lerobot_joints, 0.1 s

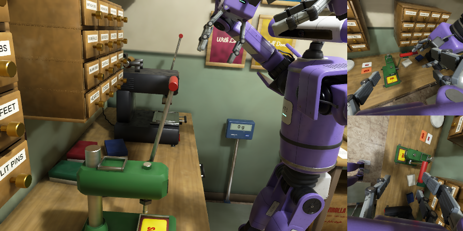R joints 129 23 -58 81 -80 101 0, 395 223 595, 33 13 -94, 94 0 33, 80. L joints -3 89 80 115 -64 92 36, 307 365 682, 78 -37 -50, -22 -92 34, 128. Torso joints 552. Camera 512 952 647, -1 -94 -33, -100 -2 7
{"right_j1.pos": 128.6, "right_j2.pos": 22.9, "right_j3.pos": -58.2, "right_j4.pos": 81.3, "right_j5.pos": -79.5, "right_j6.pos": 100.9, "right_j7.pos": 0.3, "right_grip.pos": 62, "left_j1.pos": -2.6, "left_j2.pos": 89.0, "left_j3.pos": 79.8, "left_j4.pos": 114.7, "left_j5.pos": -64.2, "left_j6.pos": 92.4, "left_j7.pos": 36.0, "left_grip.pos": 100, "t1.pos": 552.2}

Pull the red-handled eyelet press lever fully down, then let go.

{"done": true}
